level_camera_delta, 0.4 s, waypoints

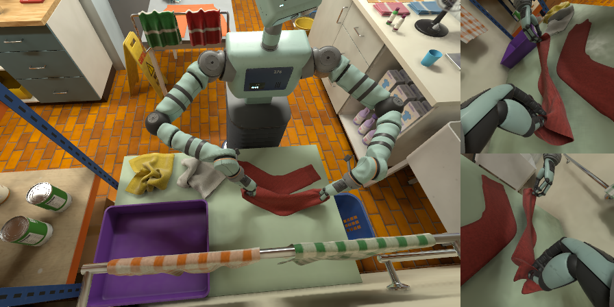R 77 798 295, 0 100 0, 84 0 -54, 0, tips 12 37 102, 14 48 105, 3 46 103. L 382 797 277, 0 100 1, 90 0 43, 0, tips 10 -39 101, 18 -47 105, 3 -48 104. Base. Camera 1716, 1 86 50, 100 -1 0

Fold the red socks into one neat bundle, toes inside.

R497493545500501500500t504519490i502484493m500496498 L496494542500501500500t506482490i499517492m501507497 B500500500
